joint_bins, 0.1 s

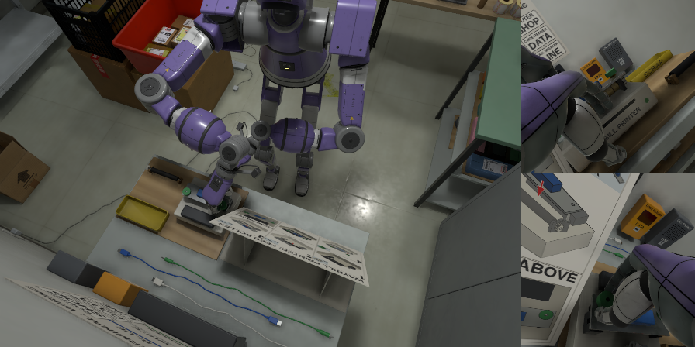R joints 106 32 -94 103 44 -92 104, 551 -109 110, 0 -1 -100, 87 -50 0, 13, tips 16 27 124, 15 67 126, 6 44 74, -10 40 66. L joints 60 14 -79 108 -22 -61 65, 446 -151 52, 45 -27 -85, -73 44 -52, 60, tips 15 -9 124, 24 -85 126, 7 -85 125, -10 -40 66. Torso joints 431. Base. Camera 887 151 1086, -43 -15 -89, -22 97 -6

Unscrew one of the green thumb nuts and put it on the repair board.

128 140 128 132 130 158 91 0 128 131 127 128 125 127 128 129 125 128 128 127 128 128 128 128 128 128 128 121 128 128 128 128 128 128 128 128 128 128 128 128 128 128 128 128
